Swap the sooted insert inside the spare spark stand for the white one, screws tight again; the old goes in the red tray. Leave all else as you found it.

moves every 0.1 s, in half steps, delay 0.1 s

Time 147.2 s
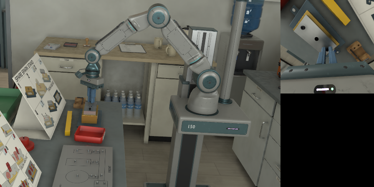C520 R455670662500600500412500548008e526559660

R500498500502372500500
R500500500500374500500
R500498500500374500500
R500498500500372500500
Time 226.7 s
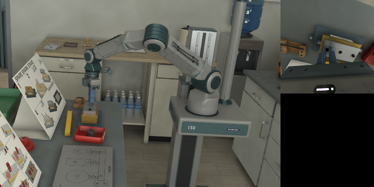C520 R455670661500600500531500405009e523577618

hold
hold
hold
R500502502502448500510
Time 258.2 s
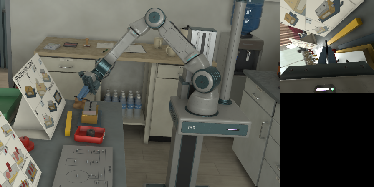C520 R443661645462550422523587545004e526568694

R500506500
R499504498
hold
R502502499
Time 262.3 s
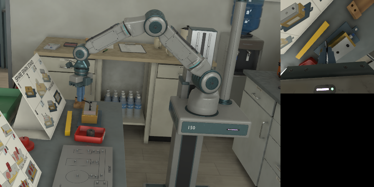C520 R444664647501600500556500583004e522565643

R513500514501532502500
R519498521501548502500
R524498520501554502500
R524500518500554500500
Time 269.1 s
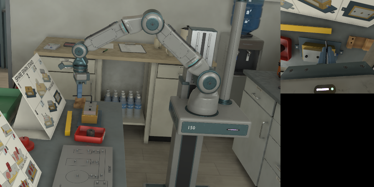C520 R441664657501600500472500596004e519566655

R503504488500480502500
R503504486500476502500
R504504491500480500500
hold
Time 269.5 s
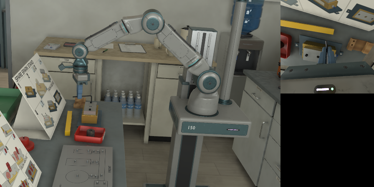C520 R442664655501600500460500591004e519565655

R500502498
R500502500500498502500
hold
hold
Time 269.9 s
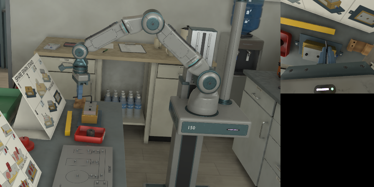C520 R442664655501600500458500591004e520565655

R496500509500520502500
R493500519500542502500
R493500527500554500500
R495500528500554500500
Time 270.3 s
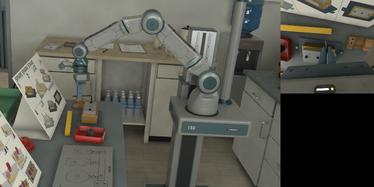C520 R441664658500600500475500597004e519565655

R497500528500554500500
R499500529500554502500
R503500528500554500500
R505500528500554500500
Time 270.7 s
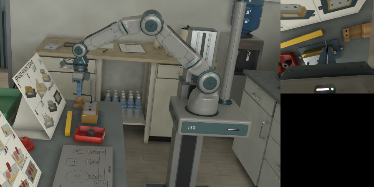C520 R441664664500600500518500598004e519566654

R508500527500554500500
R510500525500554500500
R514500524500554500500
R517500523500554500500
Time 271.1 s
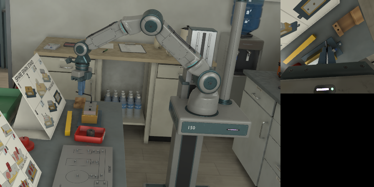C520 R442664669500600500550500587004e519566653

R519500523500552500500
R517500521500552500500
R520500518500554500500
R523500516500554500500
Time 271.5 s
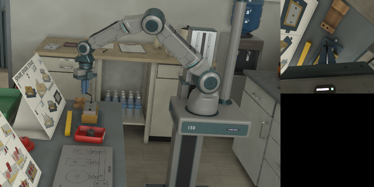C520 R447664673500600500581500558004e521564651

R526500513500554500500
R524500512500550500500
R517500506500532500500
hold
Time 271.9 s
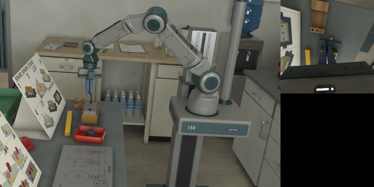C520 R451664676500600499595500530004e522563650

R500500500
R498500501500500500500
R500500502
hold
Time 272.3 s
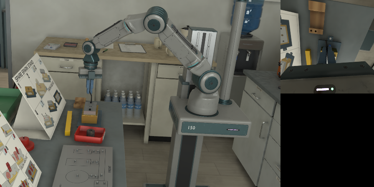C520 R451664676500600499596500528004e523563649

R500498500
R500494500
R499488498500496500500
R489484493500476500500
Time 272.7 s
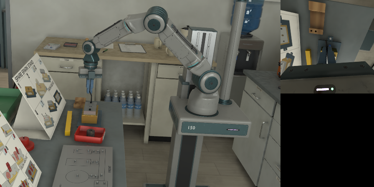C520 R451663676500600499596500529004e523562649

R477482486500448500500
R466488473502418500500
R459494457502398500500
R464500446500388500500
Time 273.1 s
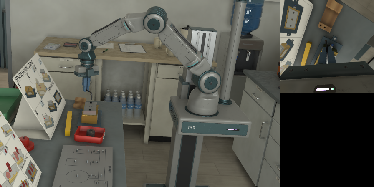C520 R446661672500600500576500565004e522563651

R472500441500386500500
R485500438500384500500e495502511
R496500435500384500500e501498511
R508500436500386500500
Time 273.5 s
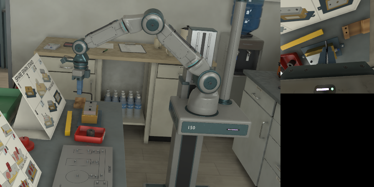C520 R441661660501600500505500600004e520565653

R515500442500394500500
R514500462500430500500
R505500487500470500500
hold
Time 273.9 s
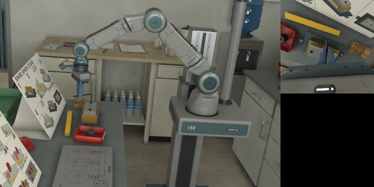C520 R443661650501600500447500585004e521563653

hold
hold
R500502508500502502500
R498506518499504504500
R497508520497504503500
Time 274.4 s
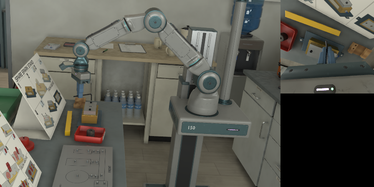C520 R443661651500600500447500585004e522563654

R497508514
R499508506500502502500
R500506502
R502504499
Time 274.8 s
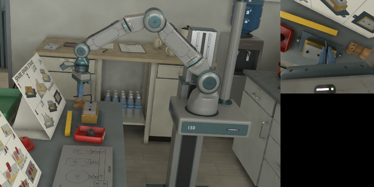C520 R442663654498600499449500586004e521563655

hold
hold
R501500502
R499500504
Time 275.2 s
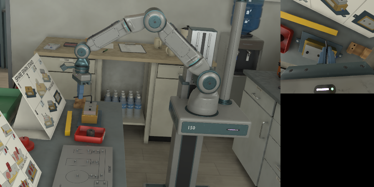C520 R443663654498600499449500586004e521563655

R497500505500504500500
R493500502500510500500
R493500502500514500500
R497500503500518500500
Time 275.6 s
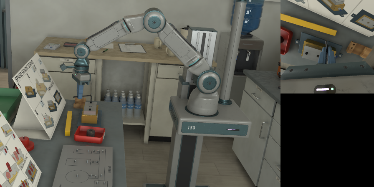C520 R442664654498600499453500588004e521564655

R500500508500520500500
R499502510500522500500
R499502514500522500500
R495502513500522500500
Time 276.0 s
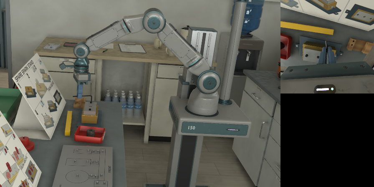C520 R442664656498600499466500594004e521564655

R495502511500518500500
R498502501500502500500
R502502492500486500500
R505502489500478500500
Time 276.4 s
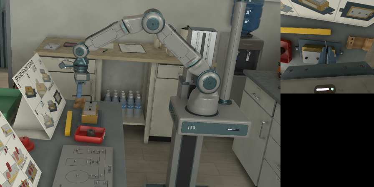C520 R441664657498600499470500595004e520565654

R505502489500478500500
R504502493500486500500
R503500497500494500500
hold
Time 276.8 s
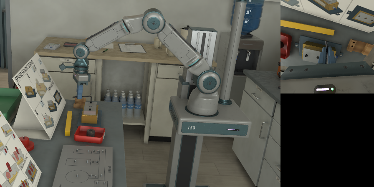C520 R442664655498600499460500592004e520564655

hold
R497498512500522500500
R494498523500544500500
R493498529500556500500
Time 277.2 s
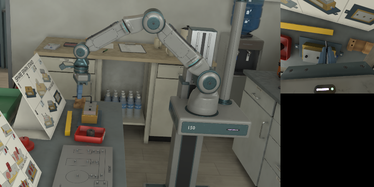C520 R441664657497600499474500597004e520565654

R497498530500556498500
R498498531500558498500
R502498532500560500500
R506498533500560500500
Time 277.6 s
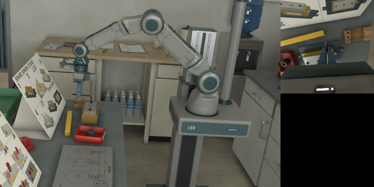C520 R440664662498600500508501600004e519566654

R507498531500556500500
R507498520502536499500
R504498509502516499500
R503498505
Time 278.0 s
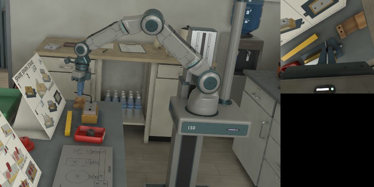C520 R441664667498600500536500593004e520565653

hold
hold
R505498512500522500500
R511498521500540500500
R514498524500550498500
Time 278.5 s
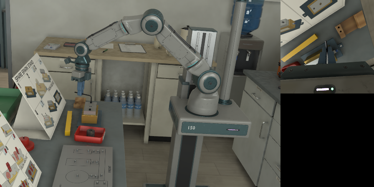C520 R442664668498600500544501590004e520565652

R516498525500550498500
R519498523500550498500
R521498522500550498500
R524498520500550498500
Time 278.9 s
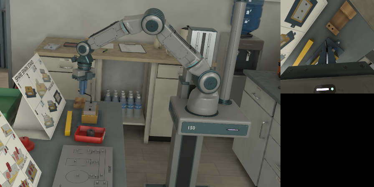C520 R444664671498600500568501574004e521565651

R524498518500548498500
R517498513500534498500
hold
R507500506
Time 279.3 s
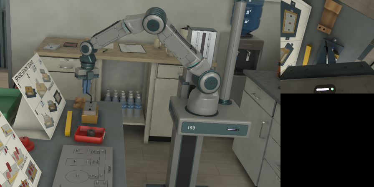C520 R447664674497600501586502551004e522563650

hold
hold
R497498497503480497500
R488498491500462500500
R488500491490466514500
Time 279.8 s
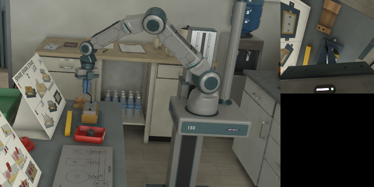C520 R446664674499600502581500558004e521564650

R493500494476484529500
R498498500468498537500
R496498499466500537500
R495498497466500537500
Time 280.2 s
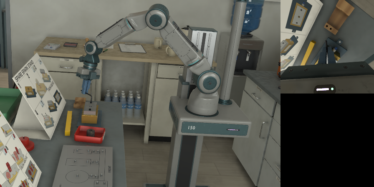C520 R445664673480597485572525564004e527558662

R495498497465500539500e532482603
R499496498465502539500
R498498500464502538500
R499498498464500536500
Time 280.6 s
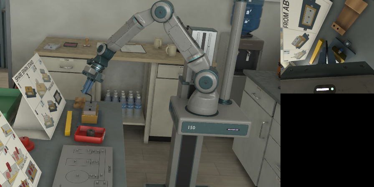C520 R445664672456583464562556555005e533556683

R499498498464500536500
R500498498465500539500
R500498498468500535500
R500494500480500524500
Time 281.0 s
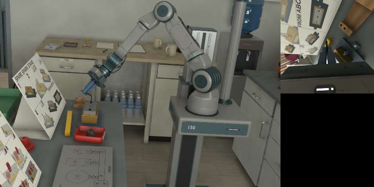C520 R444664672440561449546579540004e536560700

R499488498495496511500
R500478500518488511500
R500470502539480518500
R498464510561466528500
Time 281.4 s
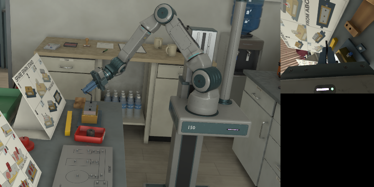C520 R444662672434551444535586538004e538563705

R495462521578454534500
R488468538588446537500
R485482550588442535500
R484500556587438530500
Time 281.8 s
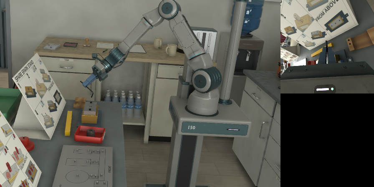C520 R443655676437562454499559581004e541555696

R484518554588436526500
R489536543587434524500
R492550531584430519500
R496556517583428515500
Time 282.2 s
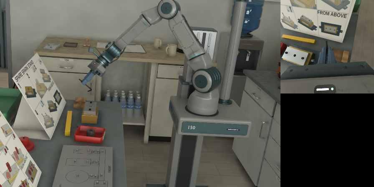C520 R440659687442575470447493585004e538556694

R498560510581426512500
R500558502580424510500
R500558502575424505500
R500550500562438501500
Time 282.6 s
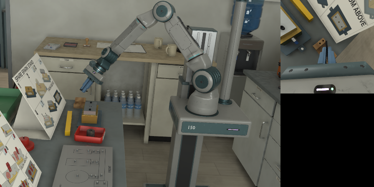C520 R440671689447584485417453530004e531560690

R500542498544458499500
R502526500523478500500
hold
hold
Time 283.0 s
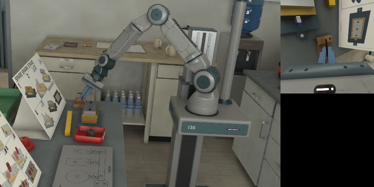C520 R440678689450587494414450494004e528562686

hold
hold
R502518499
R503534497498498500500
